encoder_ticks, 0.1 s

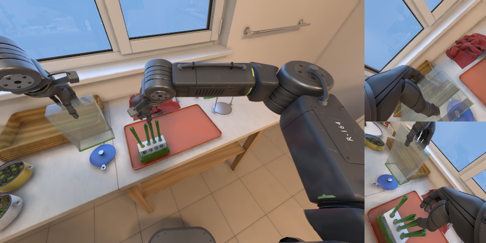R joints 98 15 -88 106 70 -68 53, 458 109 205, 0 0 -100, 73 68 0, 21, tips 12 22 104, 20 56 105, 6 56 106, -8 34 55, -18 32 50. L joints 152 67 -138 125 77 -78 78, 465 319 256, 0 0 -100, -90 -43 0, 52, tips 13 -2 105, 18 -66 105, 4 -67 105, -10 -66 103, -24 -66 91. Torso joints 703. Base. Head -3 47. Camera 133 -2 533, 68 -3 -73, -5 -100 0
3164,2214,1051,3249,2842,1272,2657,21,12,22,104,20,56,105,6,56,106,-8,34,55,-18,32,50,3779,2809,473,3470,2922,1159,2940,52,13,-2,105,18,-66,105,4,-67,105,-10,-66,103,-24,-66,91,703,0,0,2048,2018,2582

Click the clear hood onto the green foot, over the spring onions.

3169,2214,1057,3248,2848,1268,2654,21,12,22,104,20,55,105,6,56,106,-9,34,55,-18,32,50,3780,2809,473,3470,2923,1159,2939,37,13,-14,105,18,-60,105,3,-65,104,-10,-62,101,-23,-65,91,703,0,0,2048,2018,2582
